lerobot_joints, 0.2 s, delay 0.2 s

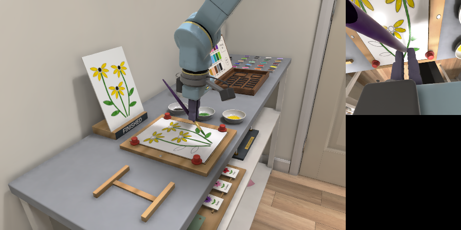R joints -35 42 -25 104 14 42 -14, 562 156 77, 7 -1 -100, 0 -100 1, 7. Torso joints 503. Camera 304 664 355, 48 -76 -44, -86 -51 -5
{"j1.pos": -35.1, "j2.pos": 41.9, "j3.pos": -24.7, "j4.pos": 103.5, "j5.pos": 14.1, "j6.pos": 41.7, "j7.pos": -14.3, "grip.pos": 10, "t1.pos": 502.7}

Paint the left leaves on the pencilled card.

{"j1.pos": -34.4, "j2.pos": 41.4, "j3.pos": -24.8, "j4.pos": 103.4, "j5.pos": 13.6, "j6.pos": 42.3, "j7.pos": -15.0, "grip.pos": 0, "t1.pos": 502.7}
